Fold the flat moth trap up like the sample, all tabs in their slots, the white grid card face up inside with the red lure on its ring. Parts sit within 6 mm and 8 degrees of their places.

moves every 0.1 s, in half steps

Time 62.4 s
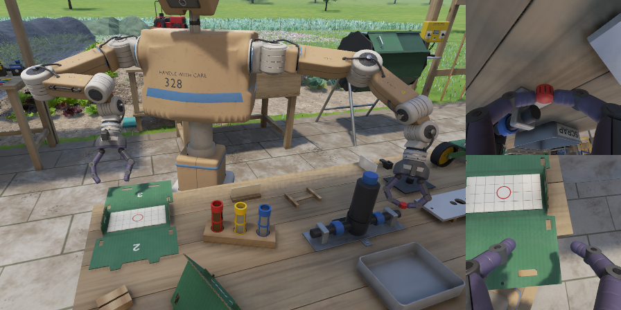C528 R402617434508582444401500486070t500456645i500543645e345550472 L627627416481590461590500457017t500519629i500485630e604536482

L414424524500510500500
L400422529500512500500
L392422530500514500500
L389424528501514503500
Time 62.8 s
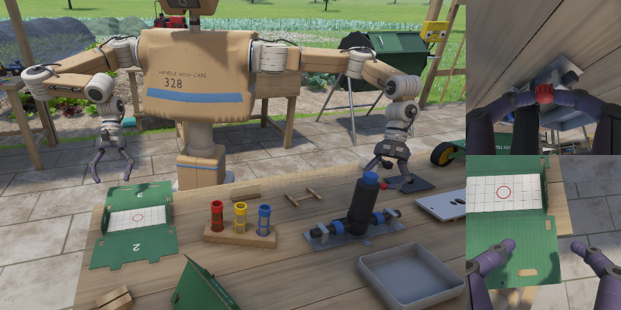C528 R402616435508582444401500486070t500456645i500543645e345550472 L608612421479590461587499450017t500519629i500485630e606535499

L385436523501514503500
L378448518501514503500
L372464512502514501500
L368476507501512503500
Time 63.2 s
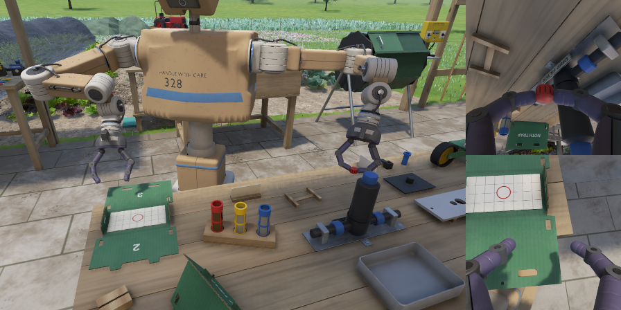C528 R402617434508582444401500486070t500456645i500543645e345550472 L584602425476590464582499443017t500519629i500485630e606535503

L364484503501512503500
L367486502501514503500
L367486502501514503500
L368486503501512503500
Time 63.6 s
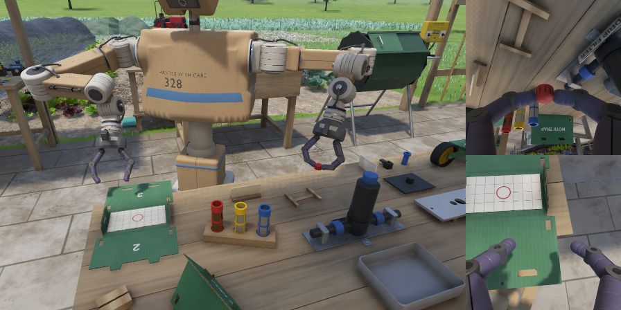C528 R402617434508582444401500486070t500456645i500543645e345550472 L557600425473590466577499436017t500519629i500485630e606533493

L366486504499512502500
L364488503500514500500
Re500502500 L368492500501514503500e449482365
L364496498501514503500e426460361
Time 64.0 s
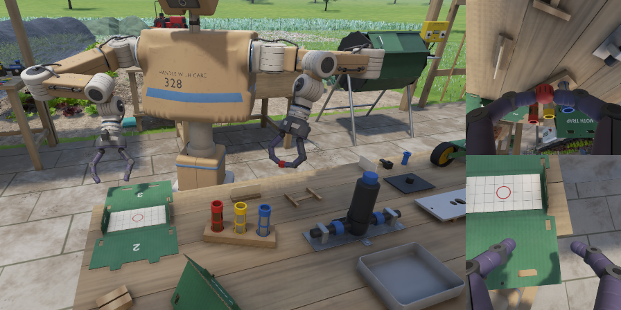C528 R402617434508582444401500486070t500456645i500543645e345550472 L530598424470590469571500429017t500519629i500485630e599531468

L369500497499512502500e407452367
L372504496500510500500
L370508495500512500500
L369510494499512502500
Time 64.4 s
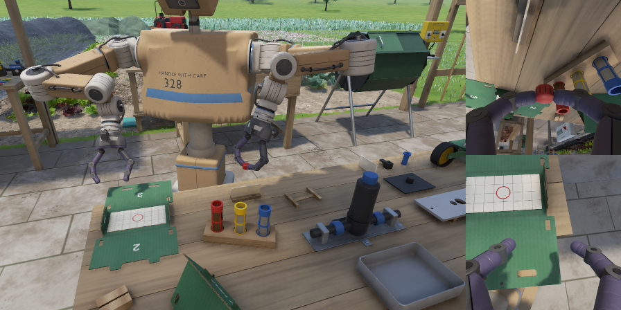C528 R402617434508582444401500486070t500456645i500543645e345550471 L503599423468590472565499424017t500519629i500485630e577523441

L367510493499512502500
L370508492499512502500e374500442
L367508493500512500500e369500456
L371512493499512502500e379510470
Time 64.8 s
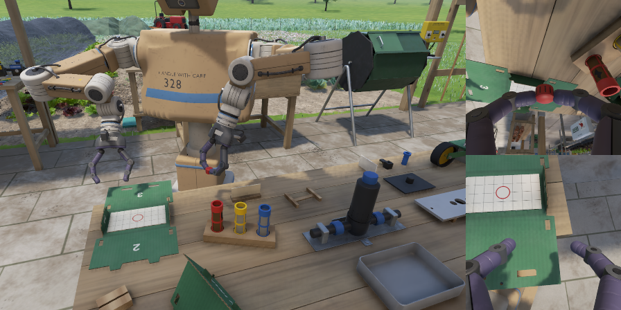C528 R402617434508582444401500486070t500456645i500543645e346550471 L476602421465590474558499419017t500519629i500485630e550522428

L372520489499512502500
L377532483499512502500
L387550477499512502500
L396566470499510502500
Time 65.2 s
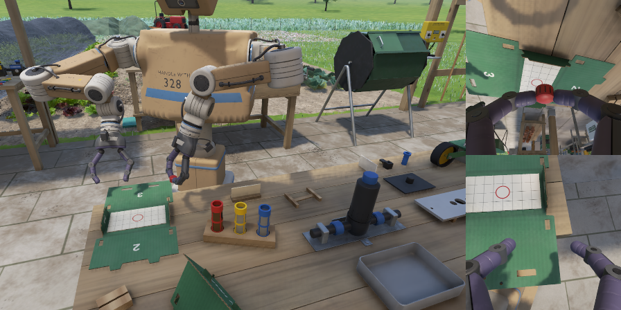C528 R402617434508582444401500486070t500456645i500543645e345550472 L451609417463590478551500414017t500519629i500485630e527529426

L401574464499510502500
L407574465499510502500
L420566467498508504500
L439550473496506503500
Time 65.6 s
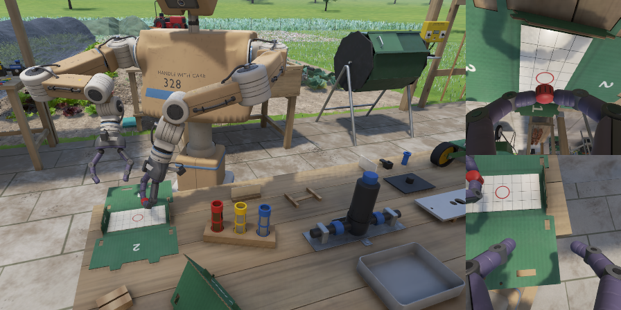C528 R402617434508582444401500486070t500456645i500543645e345550472 L431624410462590481546500411017t500519629i500485630e508540430

L467526484
L491508495499502502500
hold
hold
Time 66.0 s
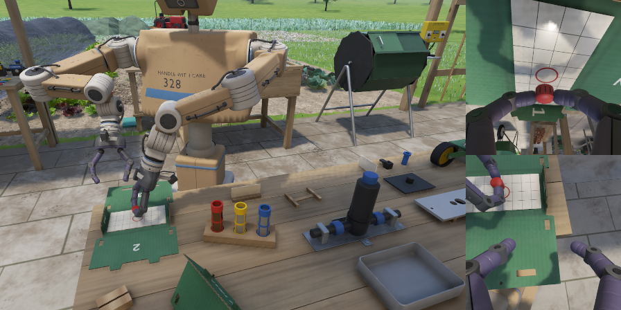C528 R402617434508582444401500486070t500456645i500543645e346550471 L426628408461590481544500410017t500519629i500485630e504543432

hold
L503498499
L503506499t500491496i500515492
L504520497498500499500t500485491i500523484
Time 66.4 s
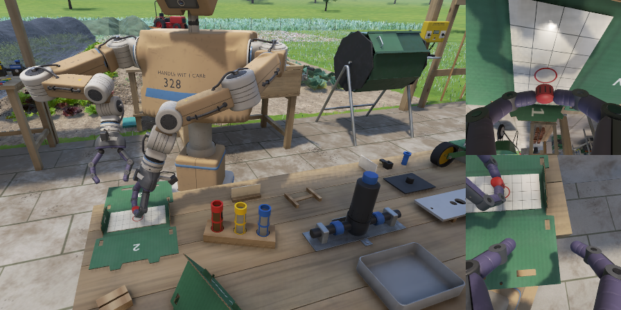C528 R402617434508582444401500486070t500456645i500543645e345550472 L426629408461590481544500410016t500518629i500485630e504544432

L504528497t500482489i500527480
L503522499t500481489
L502512501t500490495i500516491
Lt500501500i500501500
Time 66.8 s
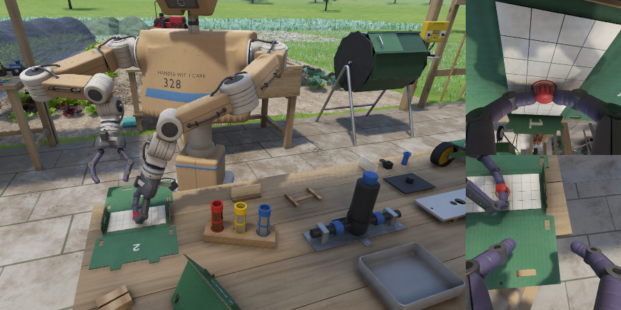C528 R402617434508582444401500486070t500456645i500543645e345550472 L427633407461590480544499410016t500518630i500485630e502547433

L504500502t500503500i500498500
Lt500505500i500496500
Lt500508501i500491500
Lt500507501i500490500
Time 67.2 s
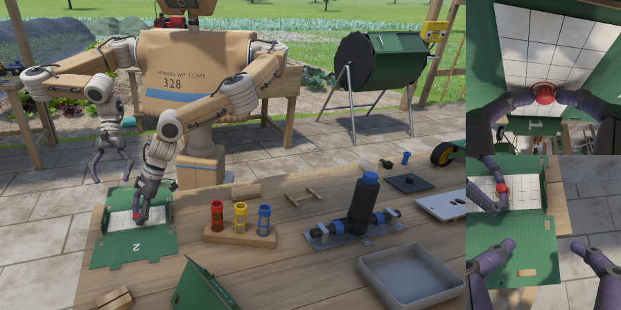C528 R402617434508582444401500486070t500456645i500543645e345550472 L427634407461590480544499410025t500523630i500482630e502547433

Lt500506501i500491500
Lt500504501
Li500499501
Li500501500
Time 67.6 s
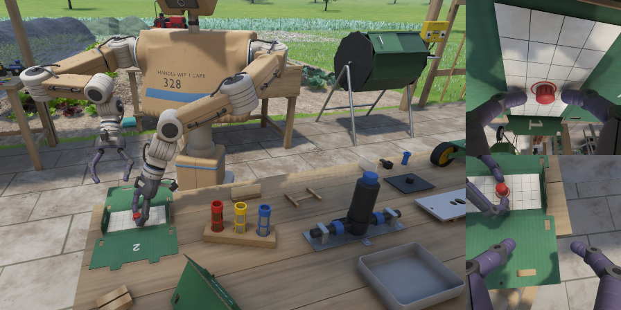C528 R402617434508582444401500486070t500456645i500543645e345550472 L427634407461590480544499410038t500529630i500474630e502547433

L504484502t500510504i500488507e501486498
L505460498t500518514i500482515e504470493
R518490487e515484481 L517434486491510495500t500517514i500486513
R546482462e544458449 L537422470478526486500t500507509i500492508
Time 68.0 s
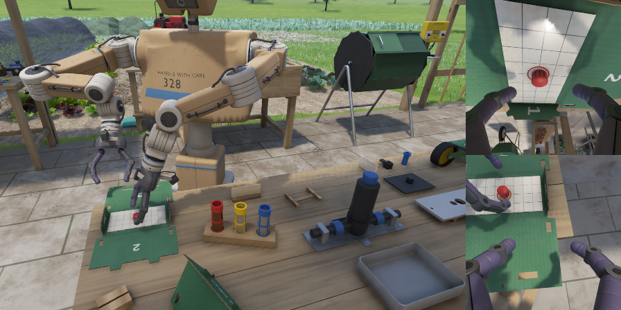C528 R404616432508582444401500486070t500456645i500543645e347549470 L429625405462590478540494408072t500546644i500457644e504541432

R572486435e570442431 L557426449468540480500t500501503i500499502
R585500419e580456437 L571442437462548477500
R587520416e579492452 L578458429460552473500t500498499
R581538423498498499500e571526471 L578470429460552473500
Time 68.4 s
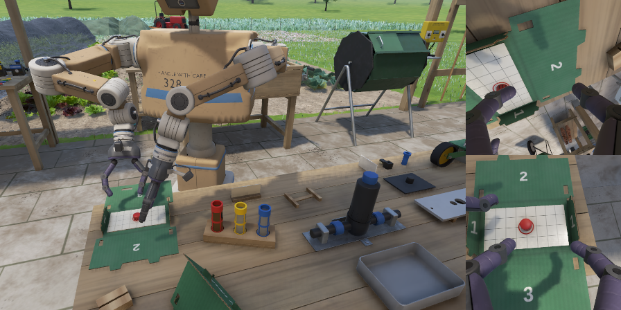C528 R420618416507582444401499486070t500456645i500543645e363541458 L443614392468588466504465406071t500544645i500457645e512528429

R561552442e552542485 L582480426458552472500
R535556469 L583494427458552472500
R514548492 L575512434462548477500e552512488
R504534502 L563532443468540480500e551542487
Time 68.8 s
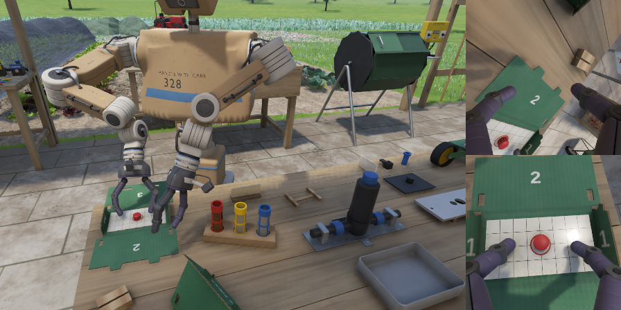C528 R427629409508582444401500485070t500456645i500543645e371548456 L459615377469583453465444424070t500543645i500457645e522524427

R501520503 L543534464478526486500e533544493
R498516504e496508503 L523520483488514493500e515528497
R498512504e498508504 Le503512499
hold
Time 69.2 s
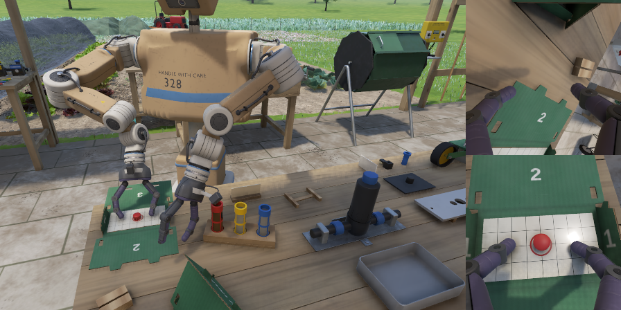C528 R427631409508581442401500485070t500456644i500543645e371550456 L463619373468581450456441432070t500543645i500457645e527529426

Ri500500501
hold
L499498502
Rt500500501
hold
Ri500500502 L499498502
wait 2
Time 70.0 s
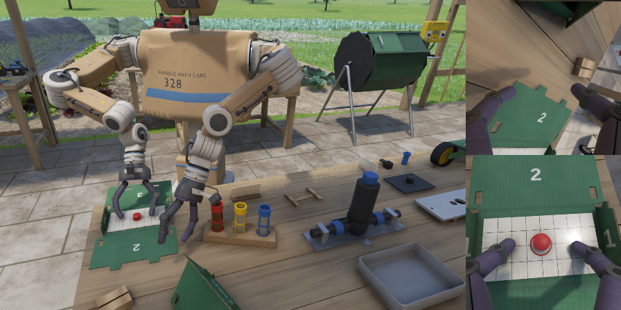C528 R427630409508581442401500485070t500456645i500543645e370550456 L463619373468581450456441432070t500543645i500457645e527530426

L502498501
hold
L500500500
L496514500e496520500
L493530501503500499500e497538501
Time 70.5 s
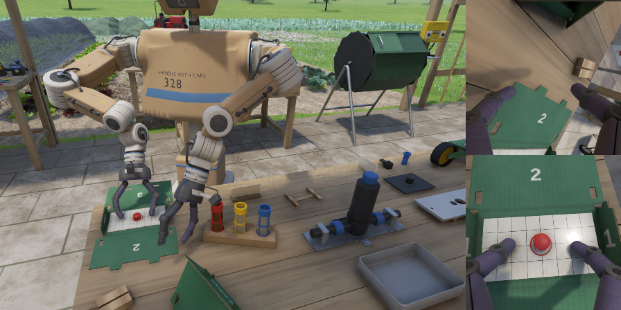C528 R427630409508581442401500485070t500456645i500543645e370550456 L463620373468581450456441432070t500543645i500457645e527531426

L495534502
L497524501
L497512501
Ri500501501 L495502502
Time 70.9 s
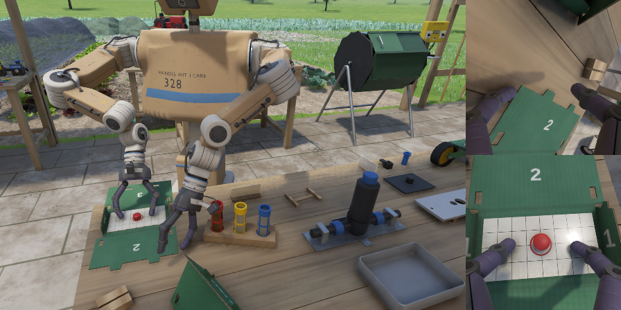C528 R427630409508581442401500485070t500456645i500543645e370550456 L462626372469581451456442431069t500543645i500458645e526537426

L493498501
L491498500
L491498500i500498501
L493498501
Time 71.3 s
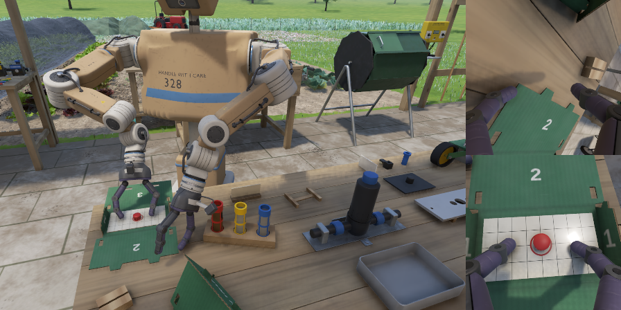C528 R427630409508581442401500485070t500456645i500543645e370550456 L460626372469581451456442431068t500543645i500458645e524537426

L493498501i500497501
L493498501
L493494501
L493492501
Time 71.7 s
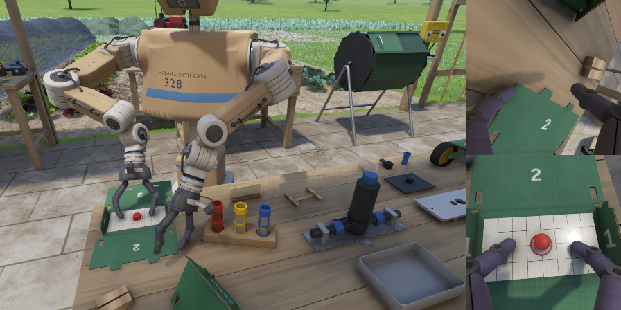C528 R427630409508581442401500485070t500457645i500543645e370550456 L460626372469582451456442431070t500543645i500457645e523537426

L492488502
L491482504499500502500
Rt500500499 L493476505i500501500
L492470507i500502500
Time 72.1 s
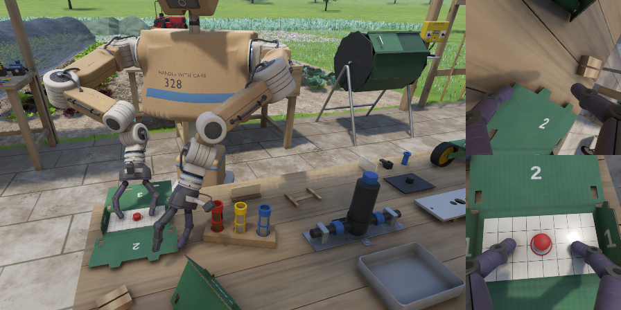C528 R427630409508581442401500485070t500457645i500543645e370550456 L460623372469581451455442432073t500543645i500454646e523535426

L492466511i500503500
L490460515i500504500
Rt500500501 L488458518i500504499
L487460520i500505499
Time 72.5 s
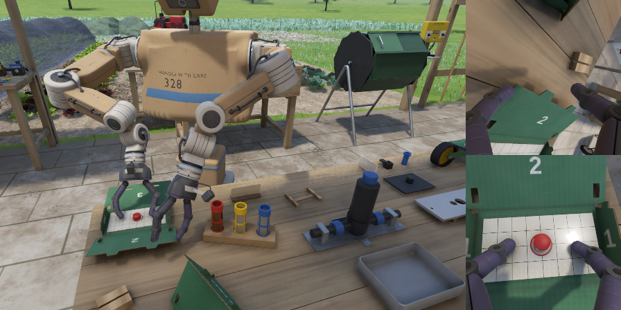C528 R427631409508581442401499486070t500457644i500543645e371550456 L459616373469581450455442432072t500543645i500454646e525530426

Ri500500502 L490472515
Li500505500
Rt500499501
Li500506500
L495498502
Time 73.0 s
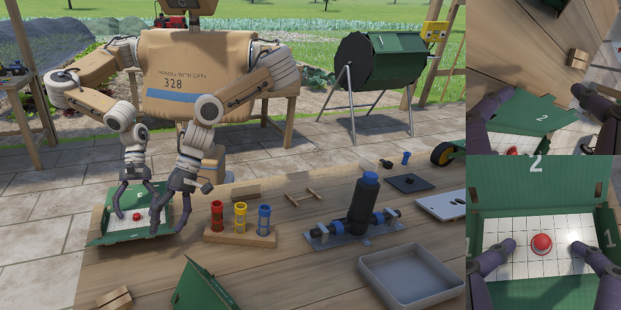C528 R427630409508581442401499486070t500457645i500543646e371550456 L458613375469581451455442432072t500543645i500455645e525528426

L500510496i500507500
L507524488
L518532485i500507500
Rt500499500i500500501 L526532487
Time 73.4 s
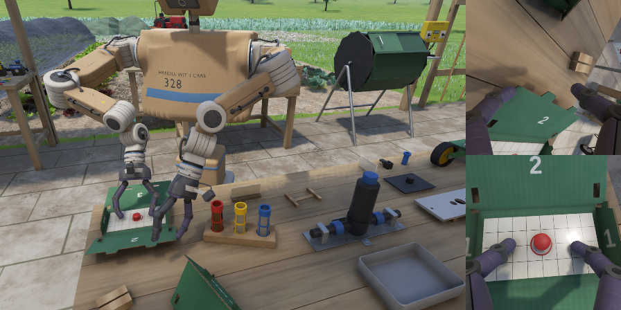C528 R427630409508581442401500486070t500457645i500543646e371550456 L460618373469581451456442432068t500543645i500458645e526532426

Rt500499500 L521534491
L505536496i500498500
Rt500499500 L488524498i500496500
L480508498
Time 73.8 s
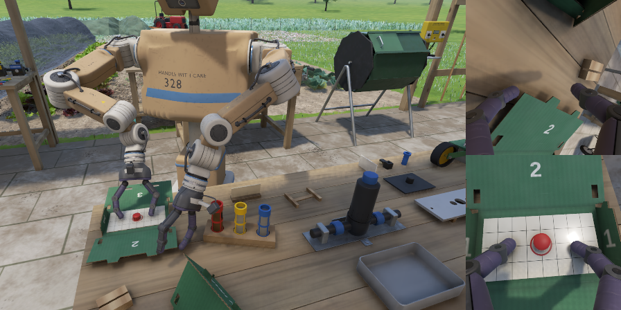C528 R427630409508581442401499486070t500456645i500543645e371550456 L461625371469581451456442432067t500543645i500460645e525537426

L481486501493504505500i500497500
L487468507489510508500
Ri500501501 L490450515492518507500
L485440524499522502500
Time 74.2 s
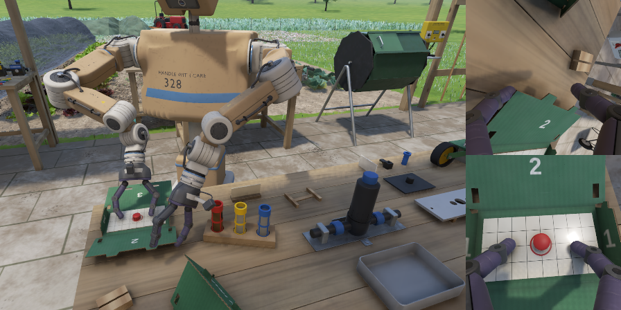C528 R427630409508581442401499486070t500456645i500543645e371550456 L458620372462578449454437438071t500543645i500456645e528534425

L478438536504526497500
L471438548506530494500e498444504
L468448562508532493500i500503500
L467460573509532491500i500504500
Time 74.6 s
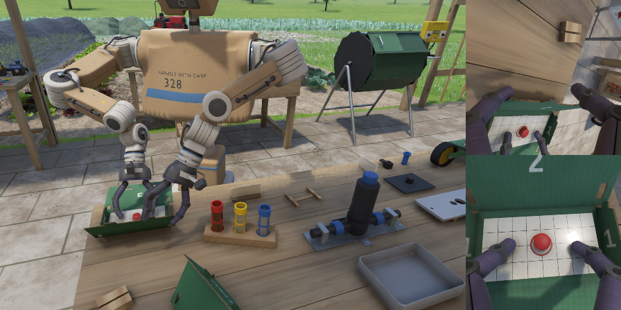C528 R427630409508581442401499486070t500457645i500543645e371550456 L453608381456580460440440447073t500543645i500454645e529524426

Rt500499500 L467474577507532492500i500505500
L466486579507530492500
Rt500499500 L471500573507526492500i500504500
Rt500500501 L478508561507520492500
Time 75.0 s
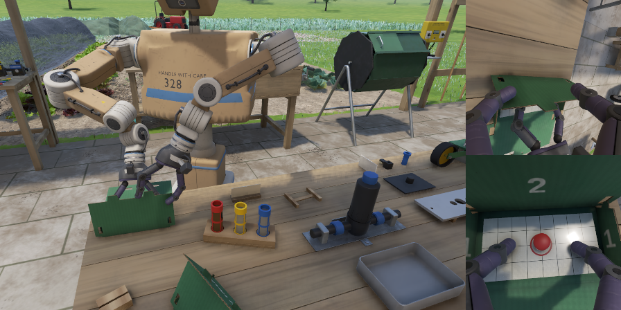C528 R427630409508581442401499486070t500456644i500543645e371550456 L447606397453584473427446458069t500543645i500458645e526519427

Rt500500501 L486510547506516494500
L490508535504512493500
L495506522502506496500
Rt500500499 L497502514501504498500i500500501
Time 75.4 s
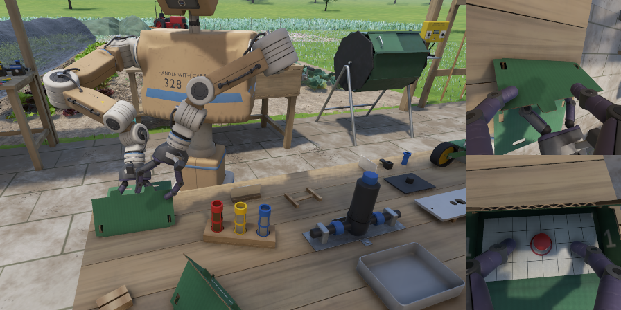C528 R427630409508581442401500486070t500457645i500543645e371550456 L444608404455587479421450464067t500543645i500460645e523519427

L499502511i500499501
R499508506 L497502505502502501500i500498501
R498488517 L492510489502514496500i500497500
R496466532504500497500t500501501 L487522474501528494500
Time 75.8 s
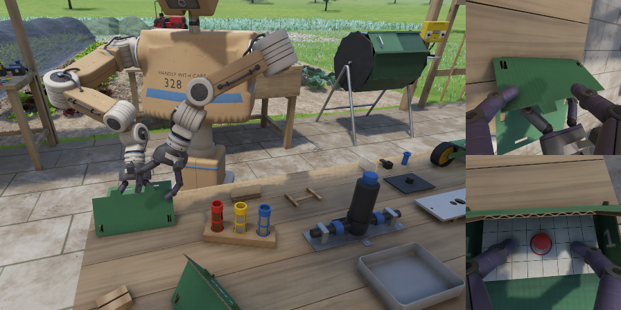C528 R427630410508582443401499485070t500457644i500543646e371550456 L444609404455588482419452467068t500543645i500459646e522520427

R491442559503502495500t500500501 L481536469501540489500
R487436582506506489500i500499499e482452499 L477546471502546488500
R490454586516518475500e468458508 L476544482501544489500
R494476581527530460500e445480522 L480538491501536494500
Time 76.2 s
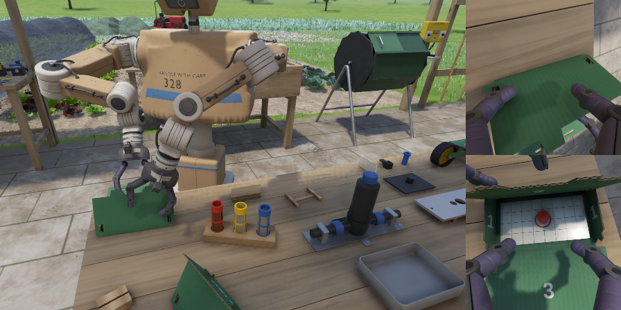C528 R425620424513583446401509491069t500457645i500543646e366542456 L439618398459591497409459493070t500543645i500457646e510527429

R499492581534536450500e424512543 L489524496500522496500
R499494584534538446500e412532561 L496508500
R498494586533538448500e409538573
R501494585533536448500
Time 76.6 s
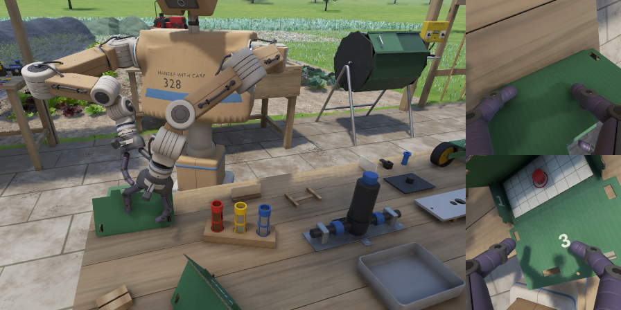C528 R425619441531586460412542522069t500457645i500543645e350547467 L437621398461592501408461502070t500543645i500457646e505531431

R502494576530532453500
R501496560524526461500
R501498535515516476500
R503498515
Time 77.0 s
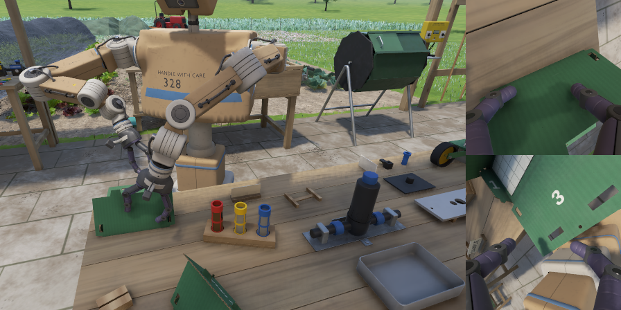C528 R425618453548582467432558545069t500457645i500543645e337552482 L437621398461592501408461502070t500543645i500457646e505531431

R504498505501500498500
R504498502
hold
hold
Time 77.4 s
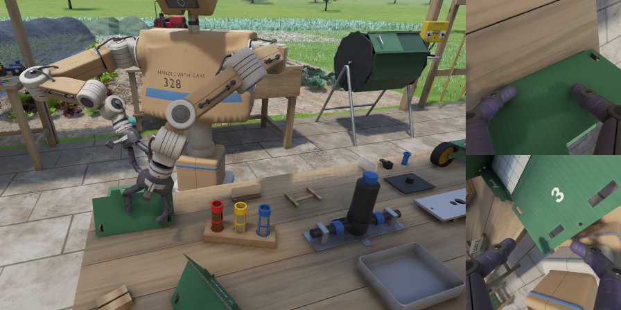C528 R425618453548581468433558546069t500457645i500543645e337553483 L437621398461592501408461501070t500543645i500457646e505531431

hold
L505496503
R504498500
L505496503
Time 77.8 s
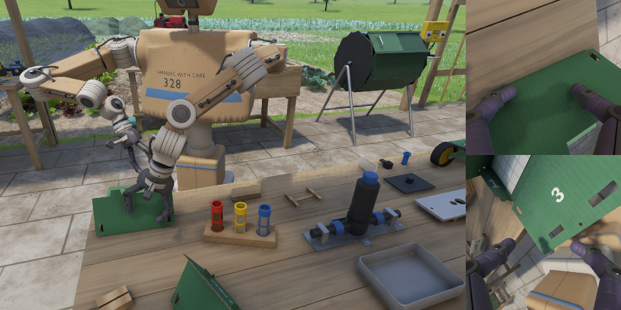C528 R425619453548581468433558546069t500457645i500543645e337553483 L438621398461592501408461501070t500543645i500457646e505530431

hold
R504496502
hold
R501508503 L503498504
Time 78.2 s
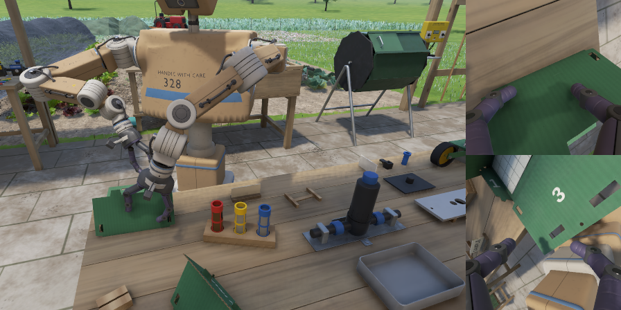C528 R425618453548581468432558545069t500457645i500543645e337553482 L438621398461592501408461501070t500543645i500457646e506530431

R498526504500502500500 L501500507e500518500
R498536504 L497502510499502502500
R499532502 L497502510
R502518501 L498500508
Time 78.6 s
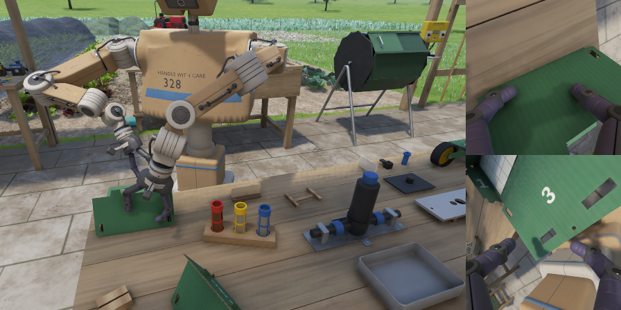C528 R425625453548582468433558546069t500457645i500543645e337557485 L437622399460592501408460502070t500543645i500457646e506532430

R503506499
R505500496
R505498491
R505496491
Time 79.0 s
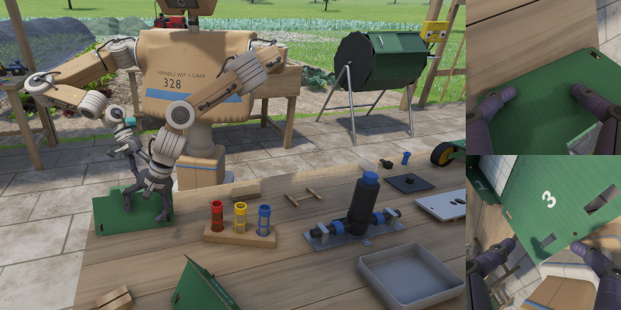C528 R425626452548581468433558546070t500457645i500543645e337558485 L436622399460592501408460502070t500544645i500457646e506532430

R505496491
R505494491
R504490493
R503486495498500499500 L503498504500502500500
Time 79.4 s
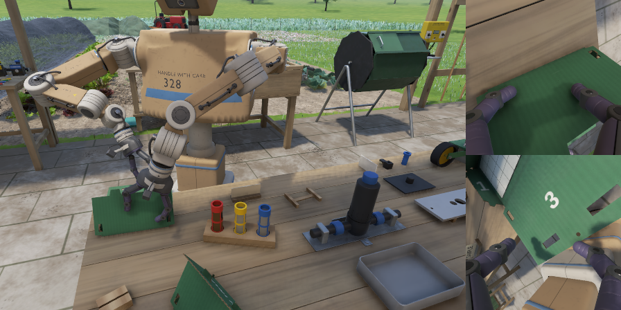C528 R425625451548582468433558547073t500457645i500546645e338558484 L436622399460592501408460502070t500544645i500457646e506532430

R501482498495500497500i500496501
R498476499494500494500i500494501
R498468499491500491500i500493500
R500458496491500491500
